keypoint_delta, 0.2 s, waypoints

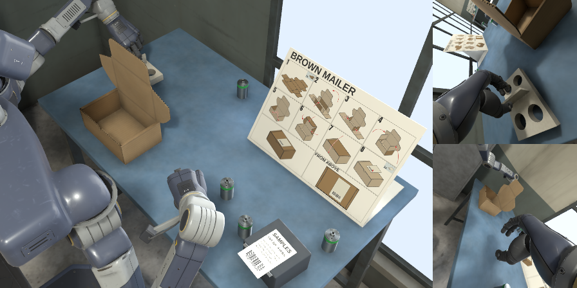R -77 900 639, 3 93 38, -36 -34 87, 42, tips 15 18 125, 24 75 126, 6 75 126, -10 40 66, -21 39 60. L -280 987 1273, 22 96 18, -64 0 77, 21, tips 15 -28 124, 24 -65 125, 7 -64 125, -10 -40 66, -21 -40 59. Base. Camera 1864, 0 75 67, 100 0 0

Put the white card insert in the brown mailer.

R500500500499498504502502496t500500500i500500500m500500499r500500500l500501500 L500516501506500494496500506t500497500i500505500m500505500r500500499l500500500 B500500500
